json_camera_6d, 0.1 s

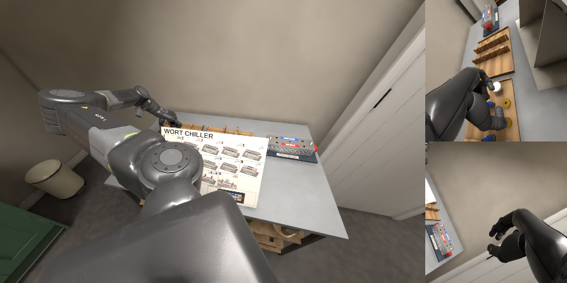R 448 20 123, 17 5 98, -42 -90 12, 14, tips 15 32 124, 24 61 126, 6 61 125, -10 40 66, -21 39 60. L -218 -56 755, 1 73 69, -99 8 -7, 22, tips 17 -21 106, 17 -72 107, 6 -44 74, -10 -40 66, -22 -39 59. Base. Head 67 44. Camera 625, -4 -70 -71
{"right": {"position": [0.448, 0.020, 0.123], "rotation": [-0.889, 0.438, 0.129, -0.424, -0.897, 0.122], "gripper": 0.014, "thumb": [0.015, 0.032, 0.124], "index": [0.024, 0.061, 0.126], "middle": [0.006, 0.061, 0.125], "ring": [-0.010, 0.040, 0.066], "little": [-0.021, 0.039, 0.060]}, "left": {"position": [-0.218, -0.056, 0.755], "rotation": [0.110, 0.683, -0.722, -0.994, 0.083, -0.072], "gripper": 0.022, "thumb": [0.017, -0.021, 0.106], "index": [0.017, -0.072, 0.107], "middle": [0.006, -0.044, 0.074], "ring": [-0.010, -0.040, 0.066], "little": [-0.022, -0.039, 0.059]}, "base": [0.000, 0.000, 0.000], "head": [1.172, 0.774]}

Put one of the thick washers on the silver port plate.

{"right": {"position": [0.448, 0.020, 0.123], "rotation": [-0.890, 0.438, 0.129, -0.424, -0.897, 0.123], "gripper": 0.014, "thumb": [0.015, 0.032, 0.124], "index": [0.024, 0.061, 0.126], "middle": [0.006, 0.062, 0.125], "ring": [-0.010, 0.041, 0.066], "little": [-0.021, 0.039, 0.060]}, "left": {"position": [-0.282, -0.084, 0.778], "rotation": [0.502, 0.597, -0.626, -0.865, 0.368, -0.342], "gripper": 0.018, "thumb": [0.017, -0.023, 0.106], "index": [0.017, -0.069, 0.108], "middle": [0.006, -0.044, 0.074], "ring": [-0.010, -0.040, 0.066], "little": [-0.021, -0.040, 0.059]}, "base": [0.000, 0.000, 0.001], "head": [1.171, 0.774]}
